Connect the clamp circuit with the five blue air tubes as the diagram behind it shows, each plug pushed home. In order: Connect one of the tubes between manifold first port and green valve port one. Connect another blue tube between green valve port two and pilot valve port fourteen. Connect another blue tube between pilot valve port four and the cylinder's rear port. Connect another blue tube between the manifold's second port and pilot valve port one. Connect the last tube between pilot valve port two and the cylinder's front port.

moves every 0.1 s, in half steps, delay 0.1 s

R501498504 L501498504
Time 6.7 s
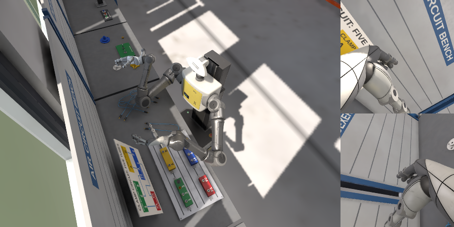C557 R407763534423492437438534571104t509490633i525612635m507613635r489613631e447819489 L460759390429487569569505572104t509510633i525388635m507387635r489387631e583822369

Li499500500m500502500
Li497500500m499521498r499511501
R501500502 Li494500500m498547484r499545493
Li493500500m500557458r500563468
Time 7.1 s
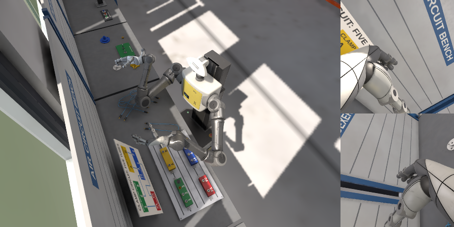C557 R407762534423492437438534571104t509490633i525612635m507613635r489613631e447819489 L460759390429487569569505572093t509510633i521388635m505414631r488406632e583822369

Lm501540455r501551444
Lm502516469r502522451
hold
Lm500501493r500500492
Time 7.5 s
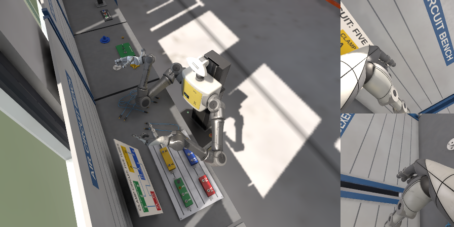C557 R407763534423492437438534571104t509490633i525612635m507613635r489613631e447819489 L460759390429487569569505572073t509510633i517389635m507453585r489457574e583822369

Lm500500495r500500498
Ri499500500m500498500
Ri497500500m499479498r500489501
Ri494500500m498453484r499455493
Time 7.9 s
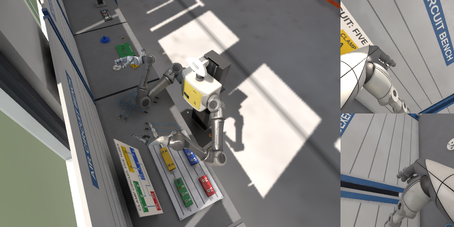C557 R407763534423492437438534571103t509490633i524612635m506606635r489610632e447819489 L460759390429487569569505572073t509510633i517389635m507453581r489457572e583822369

Ri493500499m500443458r499437468
Rm501460455r500449443
Rm502484469r500478451
Rr501496478
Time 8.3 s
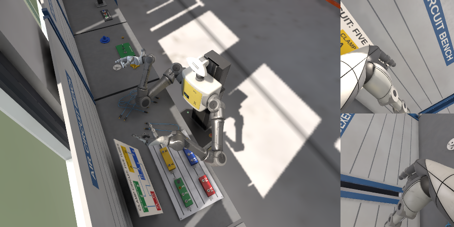C557 R407763534423492437438534571074t509490633i517612634m506547588r488543579e447819489 L460759390429487569569505572073t509510633i517389635m507453580r489457572e583822369

Rm500499493r501500493
Rm500500495
hold
R501496504 L501494502
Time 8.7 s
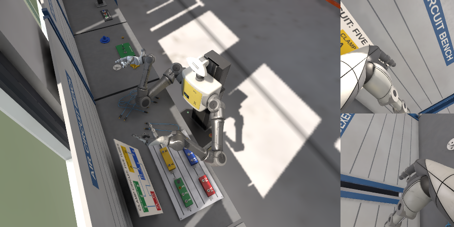C557 R407763534423492437438534571074t509490633i517612634m507547581r489543572e447819489 L460759390429487569569505572073t509510633i517389635m507453581r489457572e583822369

R501488504e504496499 L501488502e498488501
R501478504e504486499 L501478504e498480501
R501470504e506478498 L501468504e498470501
R501464504e504470499 L501462504e497462499
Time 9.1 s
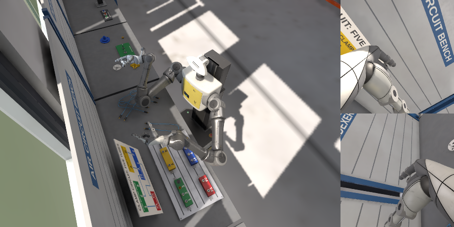C557 R407759534423492437438534571074t509490633i517612634m507547581r489543572e447815489 L460755390429487569569505572073t509510633i517389635m507453580r489457572e583819369

R501454502e501462497 L501452502e496456500
R501448502e499456498 L501448504e495452498
R501452504e502460499 L501450504e496456500
R501454504e504462499 L501454504e496458501
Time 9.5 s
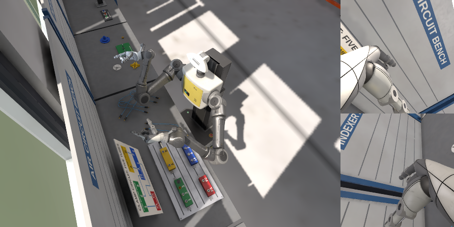C557 R407749534423492437438534571074t509490633i517612634m507547581r489543572e447805489 L460745390429487569569505572073t509510633i517389635m507453580r489457572e583809369

R501454504e504462499 L501454502e496456501
R501454502e506462498 L499454503e498454501
R501452504e504460499 L500450504e497452499
R501454504e504462499 L501452504e498454501
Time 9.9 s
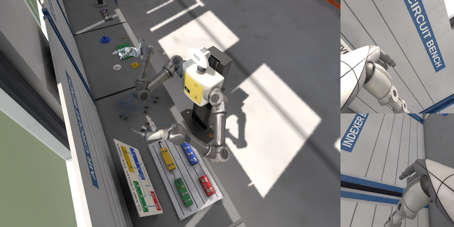C557 R407739534423492437438534571074t509490633i517612634m507547581r489543572e447795489 L460736390429487569569505572073t509510633i517389635m507453580r489457572e583800369

R501454504e504462499 L501454504e498456501
R501454502e506462498 L501454504e498454501
R501452502e505460496 L501450504e497452499
R501454504e504462499 L501452502e497456499
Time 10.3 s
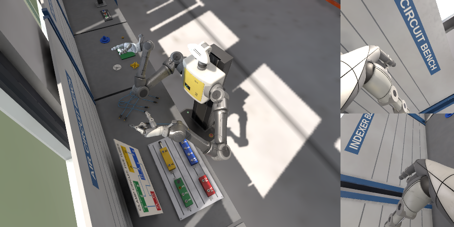C557 R407730534423492437438534571074t509490633i517612634m507547581r489543572e447786489 L460726390429487569569505572073t509510633i517389635m507453580r489457572e583790369

R501454504e504462499 L501454502e496456500
R501456504e504466499 L501456504e498458501
R501456504e506464498 L501454504e498456501
R501454504e506464498 L501452504e498454501
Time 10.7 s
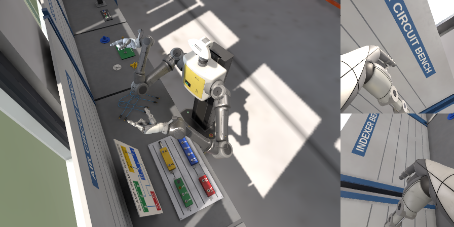C557 R407721534423492437438534571074t509490633i517612634m507547581r489543572e447777489 L460717390429487569569505572073t509510633i517389635m507453580r489457572e583781369

R501450504e504460499 L501450504e497452499
R501452504e504460499 L501452504e497454499
R501456504e504464499 L501454504e496456500
R501458502e506466498 L501456504e496458501
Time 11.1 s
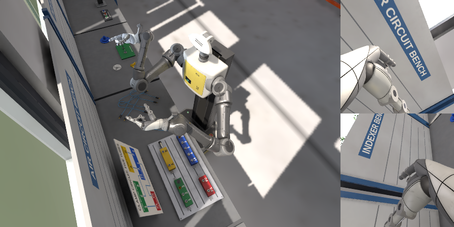C557 R407712534423492437438534571074t509490633i517612634m507547581r489543572e447769489 L460709390429487569569505572073t509510633i517389635m507453580r489457572e583774369

R501454502e506464498 L501454504e496456501
R501452504e506460498 L501452504e498452501
R502452506e504460499 L501450504e497450499
R501454504e504462499 L500452504e496454500
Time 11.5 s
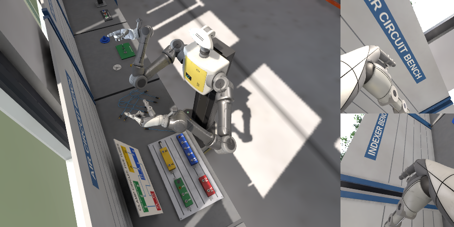C557 R407702534423492437438534571074t509490633i517612634m507547581r489543572e447758489 L460698390429487569569505572073t509510633i517389635m507453580r489457572e583762369

R500458504e506468498 L500458504e496458500
R500466504e507476497 L501466502e499464503
R501476504e507486497 L501476502e501474502
R503486503 L501484504
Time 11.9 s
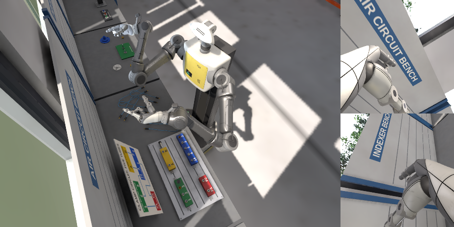C557 R407695534423492437438534571074t509490633i517612634m507547581r489543572e447751489 L460691390429487569569505572073t509510633i517389635m507453580r489457572e583754369

hold
hold
R500498504
hold
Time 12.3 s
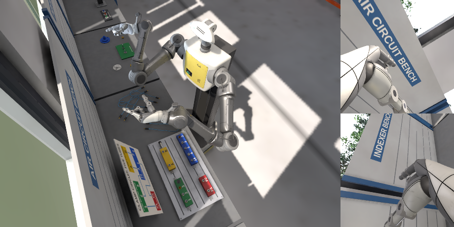C557 R407694534423492437438534571074t509490633i517612634m507547581r489543572e447750489 L460691389429487569569505572073t509510633i517389635m507453580r489457572e583754369

hold
hold
L501498504
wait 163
R498508501503494497500t500503501i499495502e515490483 L498506507496504495500t500497501i499501501
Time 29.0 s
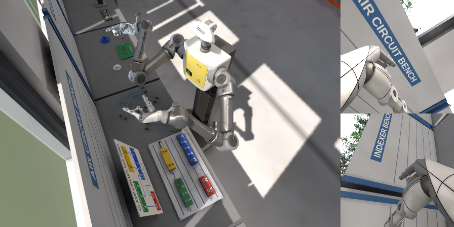C557 R407694534423492437438534571074t509490633i517612634m507547581r489543572e447750489 L460691390429487569569505572073t509510633i517389635m507453580r489457572e583754369

R496518495510486492500t501506501i500490502e530460461 L495518510490510491500t501494501i499505501
R491532487520474486500t502509501i500487501e551408437 L491534516481520484500t502491501i500508501
R487548477531462480500t502510500i500489500e560370434 L489550515474528476500t502490500i500509500e531384486
R481564469540452476500t502509500i500491498e556356451 L484560515465534471500t501491500i500510500e493418492
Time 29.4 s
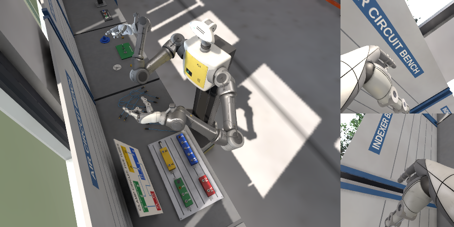C557 R406701530435507424429531563057t510500634i516598636m507547581r489543572e455732479 L458698392438502578578505562058t510500634i516398636m507453580r489457572e589738367

R477576462548446473500t502509498i500491494e540378476 L480570527456540470500t502491498i500510497e446472499
R472580460553444475500t502509495i500491491e519422495 L475572535451544474500t502491495i500510494
R469580458554444479500t502510492i500491490e506466500 L475574535450546476500t502490492i500510491
R473580459556446483500t502509490i500491494e506492498 L477576535447544480500t502491490i500509491
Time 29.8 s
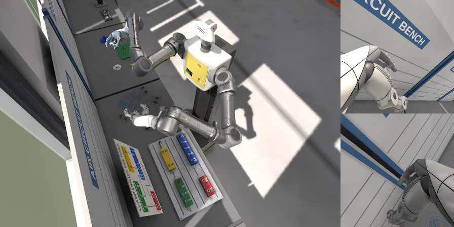C557 R402719521472544415413526542037t513513629i516585626m507547581r489543572e459714477 L455715398467537587594504534038t513487629i516413629m507453580r489457572e577735367

R477578457555448487500t502509493i501490497e500530496 L479576536447544484500t502490493i500509494
R480578454557448493500t502509496i501490499 L481576535444544489500t502491496i501509497
R479580452557448497500t501508499i500495500 L479576536444544494500t501493499
R479582450556448500500i500497500 L480578538444544498500t501495500i501505500
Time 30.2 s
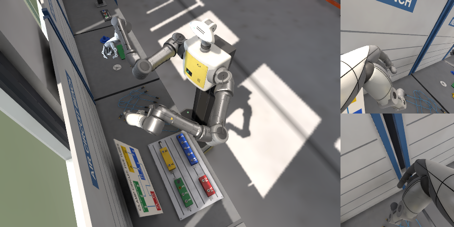C557 R398737512506576436403520516020t515524622i517574623m507547580r489543572e460725476 L452733404496570572600504502021t515476622i517424623m507453580r489457572e561734371

R479582450555450504500t501504500 L481578540445542502500i500504500
R482582449555452509500t499496500i501497499e522618496 L483578539447542508500t500496500
R486582447554452513500t500509497i502486495m500500497r500501497e523644508 L485578540447544512500t500500499i501506499m500500499r500500499
R488584447552452518500t501503500i500500501m500501500r501500500e526654522 L485580540448544516500t500490497i502513495m500500497r500500497
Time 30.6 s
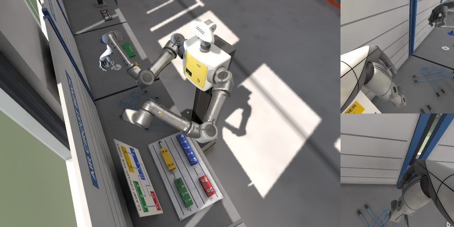C557 R394755503518595476402515488015t516526622i518568622m507547579r489543571e463748475 L448751410510592539595503469015t516472622i518429623m507453580r489457571e550735375

R488586447551454521500t501510499i501495499m500500499r500500499e529652536 L485580540450544519500t500497500i500501500m500499500r501500500
R489588449549454526500t500499501i499507502m500500502r500500501e535648546 L487582539452544525500t500500501i499495502m500500501r500500501
R491590448548454529500e538644558 L490584540453544529500
R491588450545456532500e538638571 L494584539457544532500m500500501
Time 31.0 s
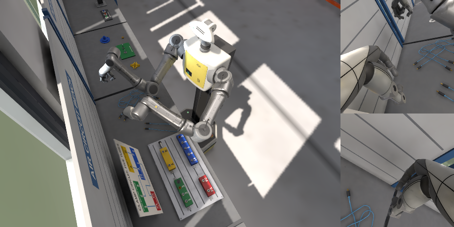C557 R390774493503598517409510460012t517531622i518571623m507547580r489544571e470778484 L445768416500600503580502440013t516470622i518429623m507453580r489457571e545741377

R492588452542456535500e534634588 L493584537460544535500i500499500
R492590452539456541500e532628606 L493586537463544538500
R493590453536458542500e523616620 L494588534466544541500
R495582459530462538500e513592622 L495588532470546544500
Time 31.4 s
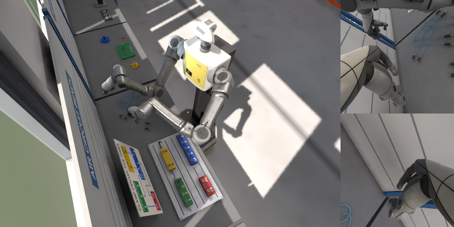C557 R387792484469585543423504436014t516530622i518572623m507547580r489544571e477804504 L442786422471594481557501418014t516471622i518428624m507453580r489456571e548753378

R497568469522468534500e501568613 L495588532474544544500
R497546480514478525500e494542586 L496580527479540545500
R498528488506486517500e493522554 L496570523485534538500
R498510494e493508526 L498550516490526530500
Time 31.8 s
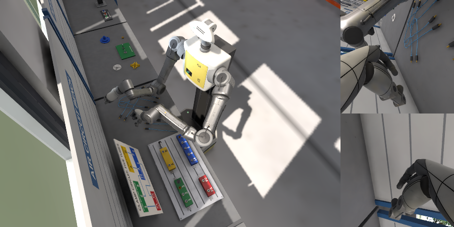C557 R386803479447571546435501424014t516530622i518572623m507547580r489544571e478814522 L439802428439577480531500405014t516471622i518428624m507453580r489456571e556768380

L499532509495516519500
L501514504497508510500
hold
L501498502
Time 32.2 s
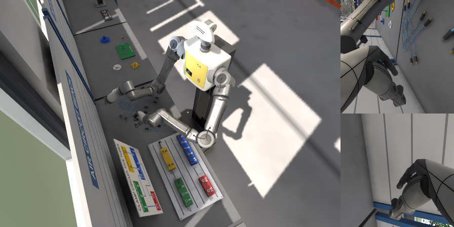C557 R385803478446571545436500423014t516530622i518572623m507547580r489544571e478815523 L438806429431570483523500403014t516471622i518428624m507453580r489456571e558772381

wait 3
R503496503 L501496504
hold
hold
L503498503
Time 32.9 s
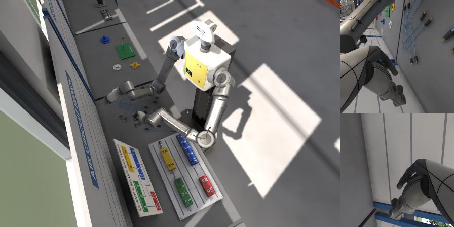C557 R385803478446571545436500423014t516530622i518572623m507547580r489544571e478815523 L438806429431571483523500403014t516471622i518428624m507453580r489456571e558772381

hold
hold
L515506505500504500500
L530516510500508500500
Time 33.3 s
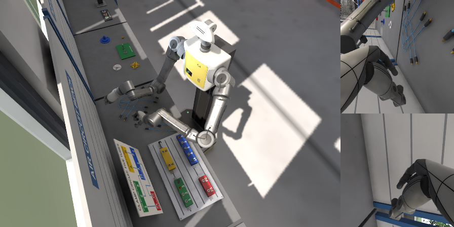C557 R385803478446571545436500423014t516530622i518572623m507547580r489544571e478815523 L439807430431571484522500403014t516471622i518428624m507453580r489456571e559772381

L557534519500516500500
L576550524500522500500
L591572529500528500500
L591582531500528500500
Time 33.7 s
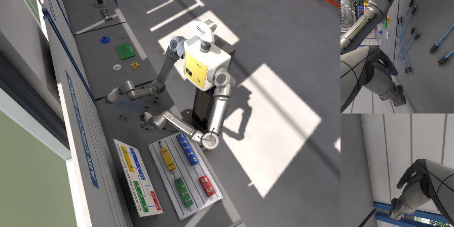C557 R386803478446571545436500423014t516530622i518572623m507547580r489544571e478815523 L453817434429570494508500400014t516471622i518428624m507453580r489456571e569773378

R501498502 L575586529501524497500
L554578524501520497500
L527556515
L513536510
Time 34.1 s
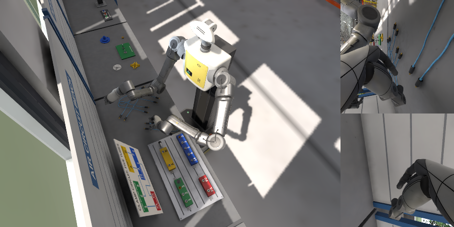C557 R386803478446571545436500423014t516530622i518572623m507547580r489544571e477815523 L465832439429571504495500400014t516471622i518428624m507453580r489456571e575775378

L504516505499502498500
L501504504
hold
L501498504500500500500
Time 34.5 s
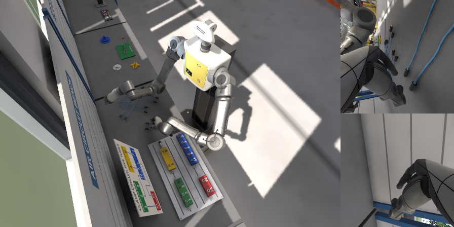C557 R385803478446571545436500423014t516530622i518572623m507547580r489544571e477815523 L465835439430571504494500400014t516471622i518428624m507453580r489456571e574776378

L501500502
L496506501
L490514502
L480528503500502500500
L474540504500504500500
